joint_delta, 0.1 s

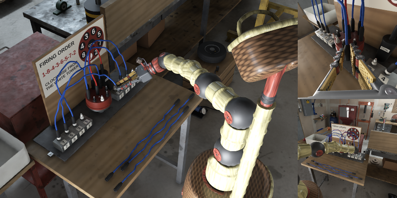R joints 48 -2 95 24 69 68 73, 646 -323 169, 76 45 -47, 48 -87 -5, 16. Torso joints 171. Base. Camera 52 937 1440, 23 -67 -70, -95 -32 0

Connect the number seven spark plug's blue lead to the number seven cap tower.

R483449519615773451327484 B500500500
